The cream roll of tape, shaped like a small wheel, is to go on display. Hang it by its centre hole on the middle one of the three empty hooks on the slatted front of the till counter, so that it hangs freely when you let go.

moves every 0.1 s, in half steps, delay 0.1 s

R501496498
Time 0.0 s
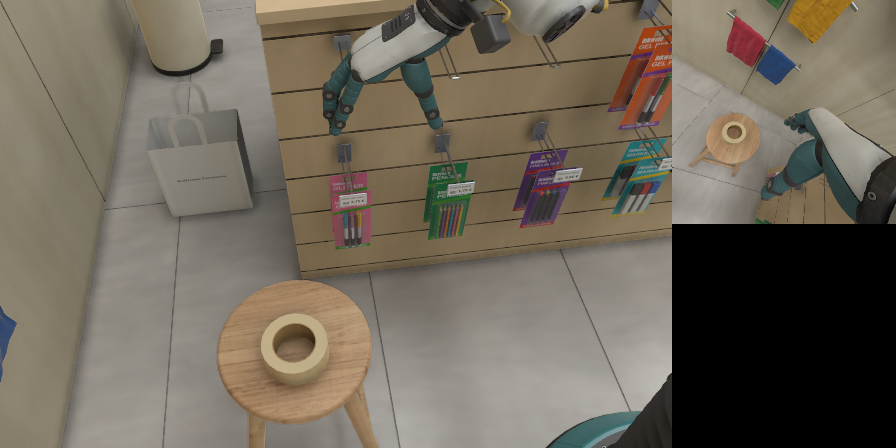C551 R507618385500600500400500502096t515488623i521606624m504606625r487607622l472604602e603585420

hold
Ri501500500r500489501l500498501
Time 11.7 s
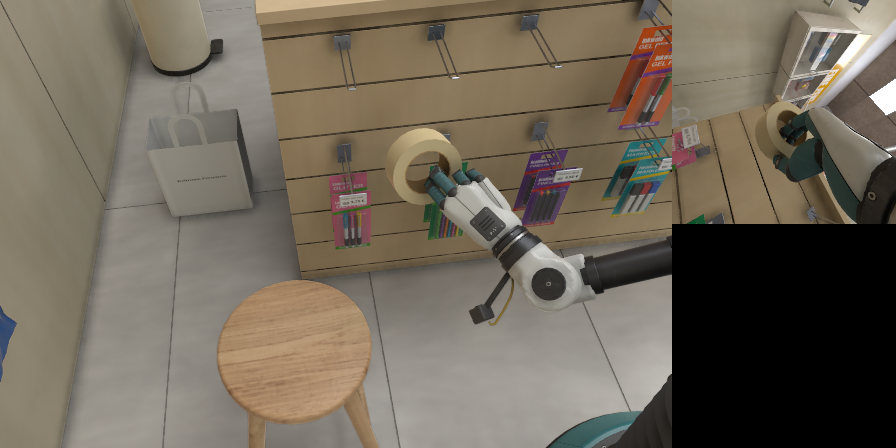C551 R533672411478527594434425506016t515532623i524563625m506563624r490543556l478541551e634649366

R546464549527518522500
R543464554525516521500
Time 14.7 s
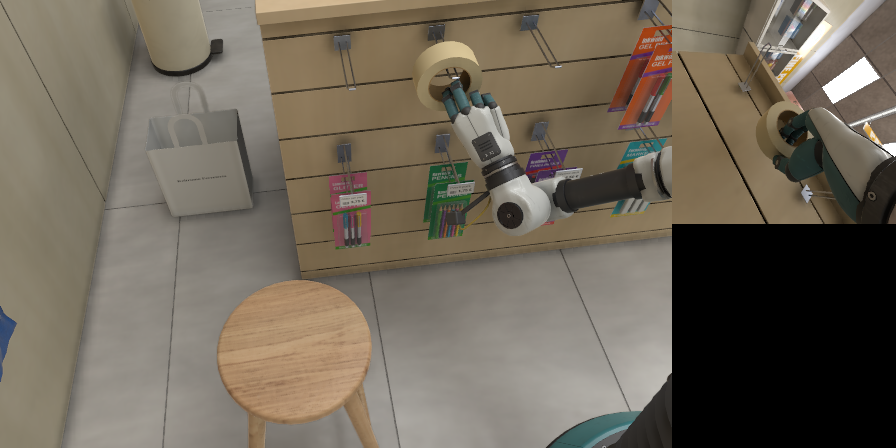C551 R543667454491500600450414496017t515531623i524564625m506563624r490543556l478541551e621641387

Rt500496500i500504500m500504500
Ri500504500m500504500
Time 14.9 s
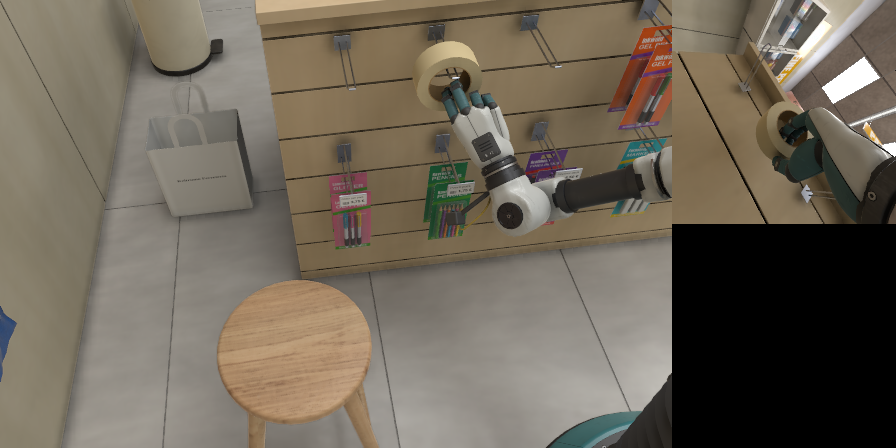C551 R543667454491500600450414496021t515529624i524566626m506564625r490543556l478541551e621641387

hold
Rt500498500i500501500m500501500r500499502l500499501
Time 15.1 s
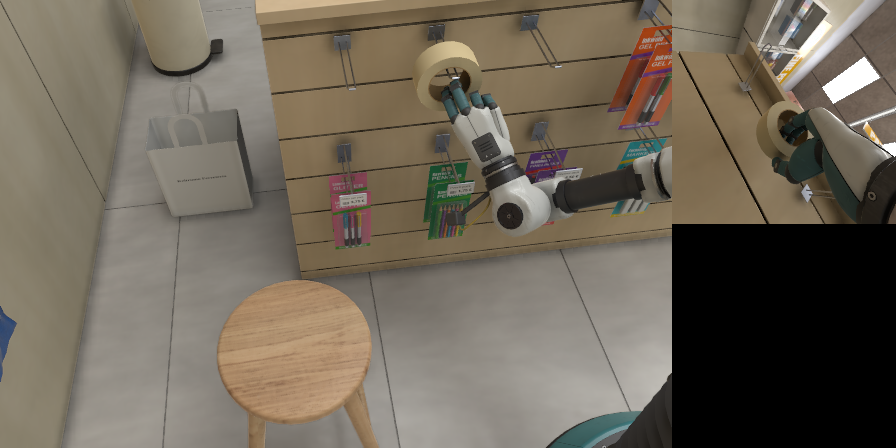C551 R543667454491500600450414496026t515527624i524569626m506567625r490543556l478541551e621641387

Rt500498501r501497503l501498505
R503494490t500489501i500509500m500510501r500498506l501499504
R503494479r500499504l501498504
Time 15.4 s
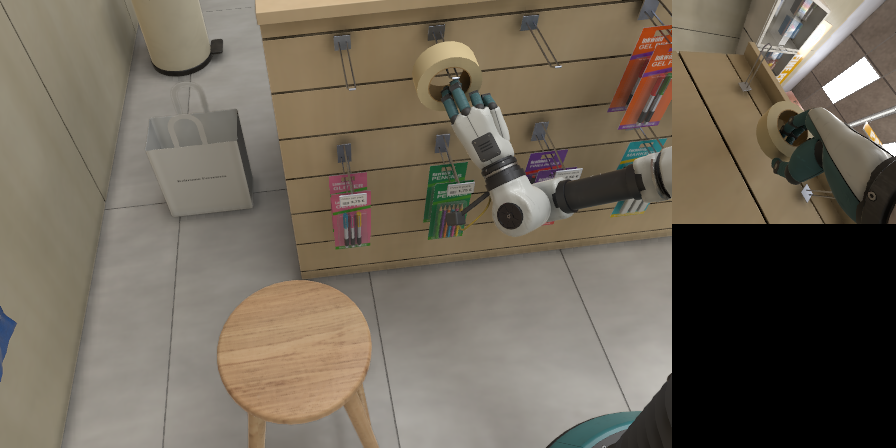C551 R543667454491500600450414496027t515526624i524569625m506567624r490541558l478540552e621641387

R507496460t500492500l500499504
R508496442m501503500r500500502l500500504
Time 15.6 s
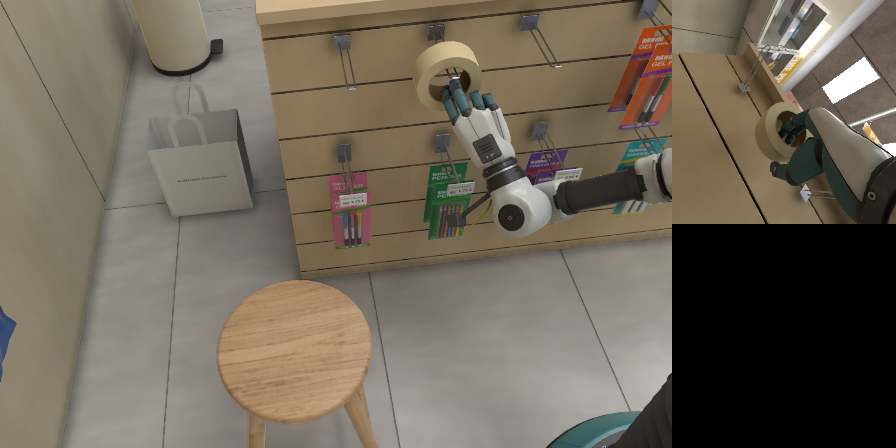C551 R543667452491500600450414496041t515519625i524576626m506575625r490540561l479540555e622641386

R508496429i500501500r500500502
R509496420r500500502
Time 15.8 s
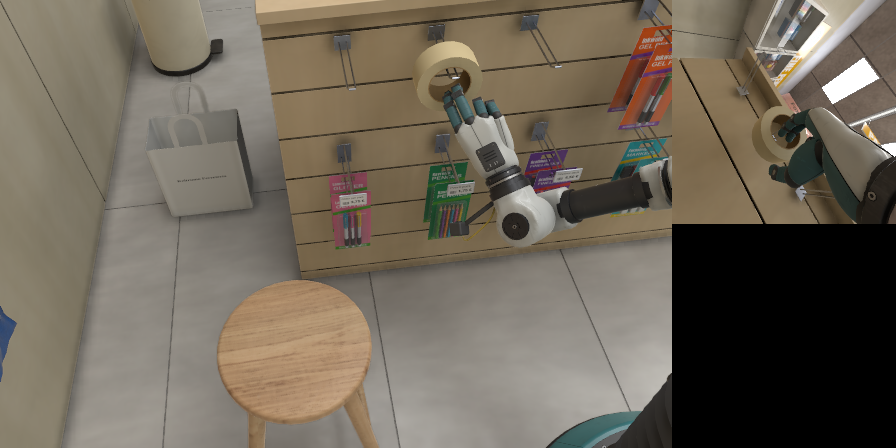C551 R544667447491500600450414496046t515516624i524578626m506577626r490540562l478539558e624642384

R510498418r500500502l501500501
R510496425r500500502
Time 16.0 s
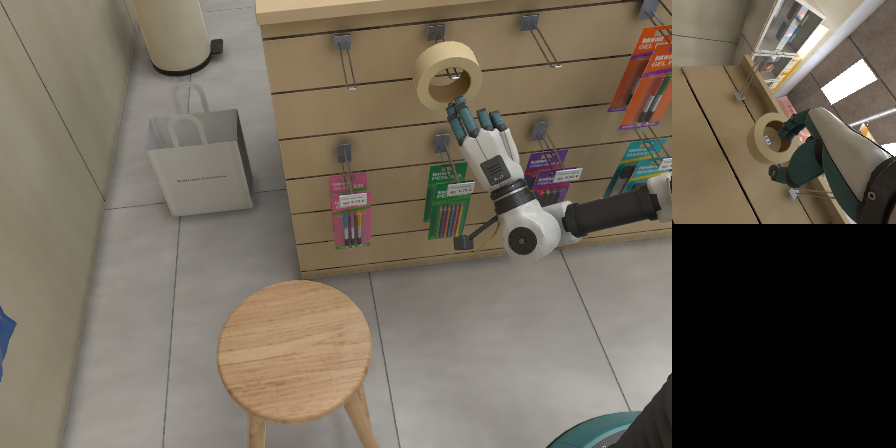C551 R544667439491500600450414496047t515516624i524578626m507578625r490540563l478539559e627644381

R507496444r500500502
R505496459
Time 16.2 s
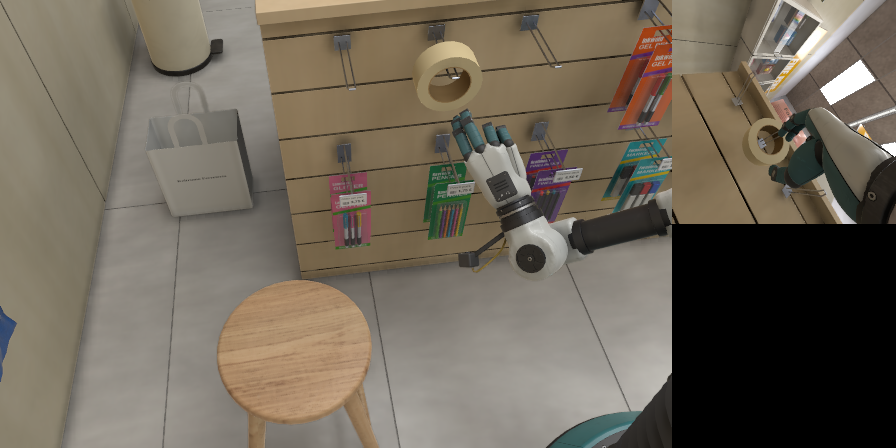C551 R545667431491500600450414496047t515516624i524578626m507578625r490540565l479539560e629645377

R504496477
R504496489
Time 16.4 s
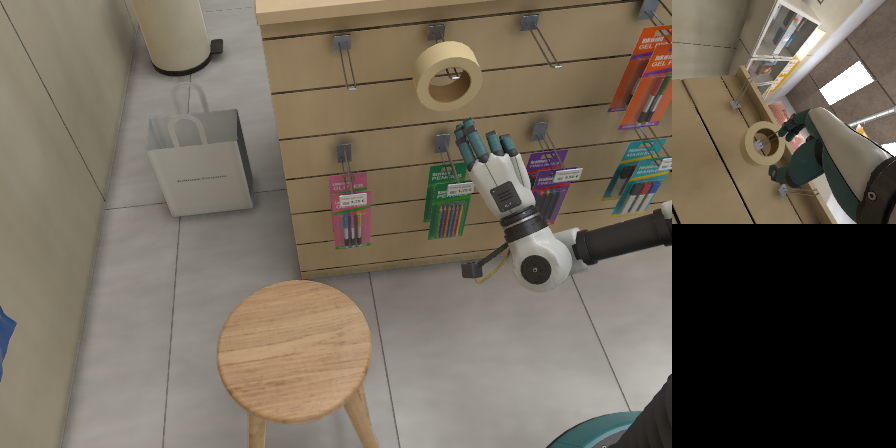C551 R546667427491500600450414496047t515516624i524578626m507578625r490540566l479539560e630646375

R502496497
hold
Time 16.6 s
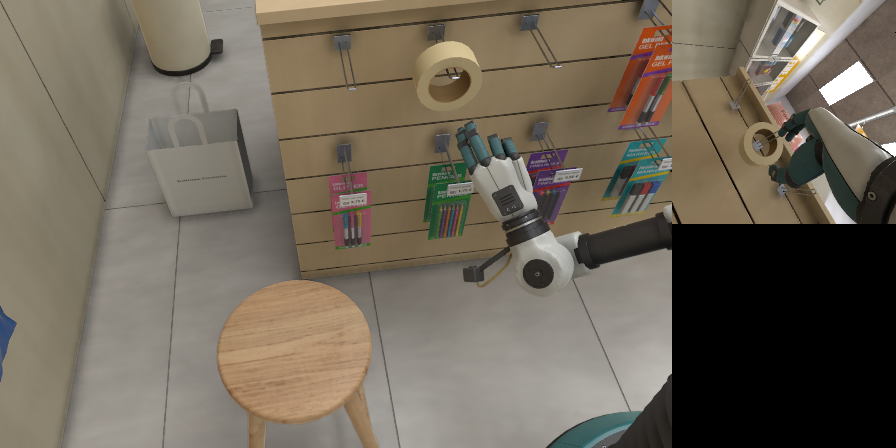C551 R546667426491500600450414496047t515516624i524578626m507578625r490540566l479539560e631646374

hold
hold
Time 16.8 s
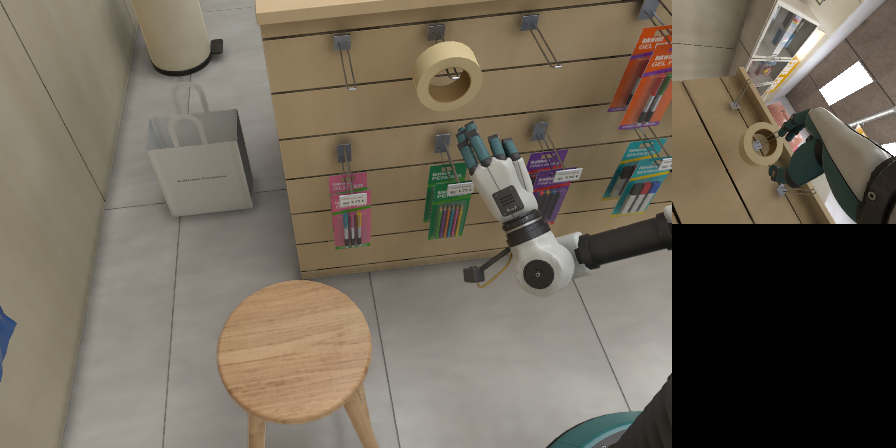C551 R546667426491500600450414496047t515516624i524578626m507578625r490540566l479539560e631646374

hold
hold
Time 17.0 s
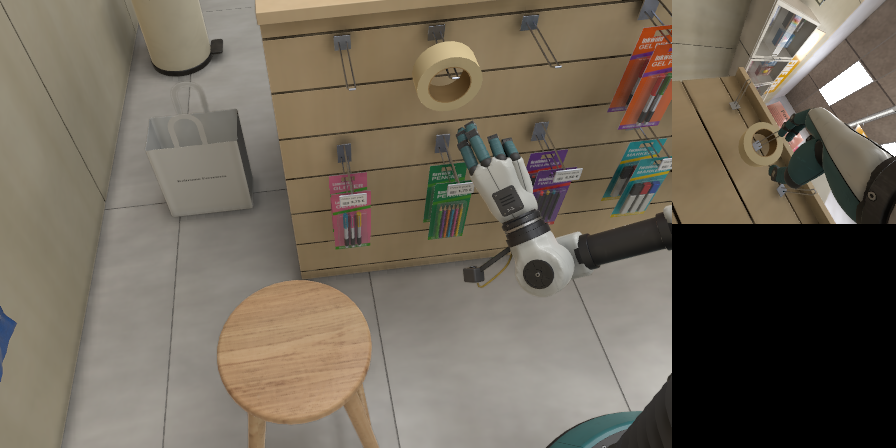C551 R546667426491500600450414496047t515516624i524578626m507578625r490540566l479539560e631646374

hold
hold
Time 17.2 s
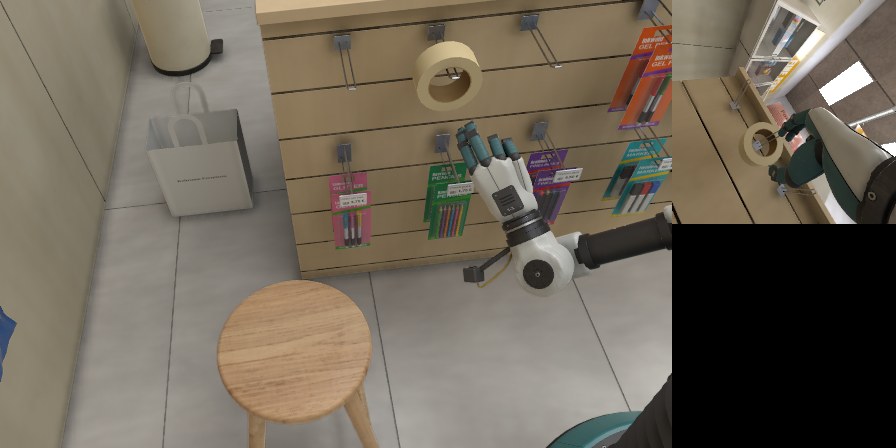C551 R546667426491500600450414496047t515516624i524578626m507578625r490540566l479539560e631646374

hold
hold
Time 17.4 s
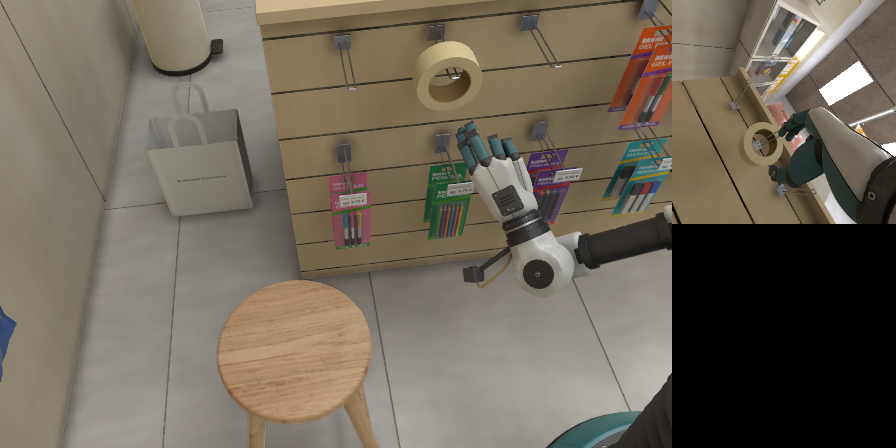C551 R546667426491500600450414496047t515516624i524578626m507578625r490540566l479539560e631646374

done
